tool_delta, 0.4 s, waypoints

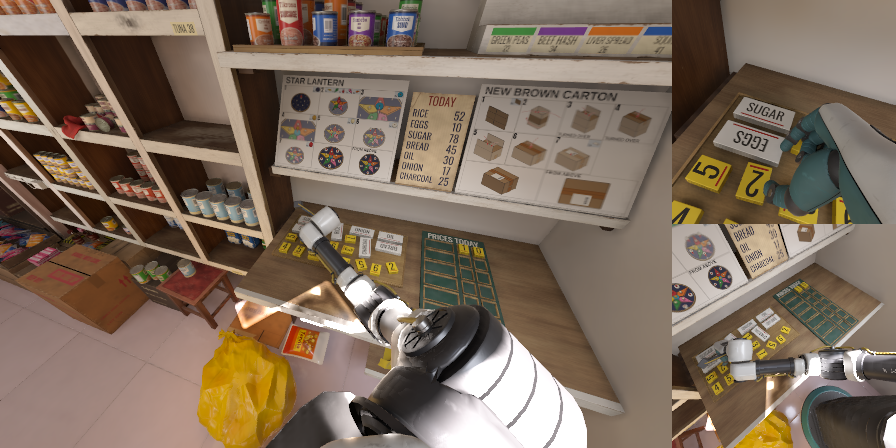R -95 602 672, -44 88 17, 32 -2 95, 23, tips 15 20 124, 15 73 125, 7 43 74, -10 40 66, -21 39 60. Base. Head -45 40. Camera 661, 0 65 76, 100 0 0

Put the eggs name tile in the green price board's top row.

R499501500500500500501t500500500i500499500m500500500r500500500l500500499 B499502511
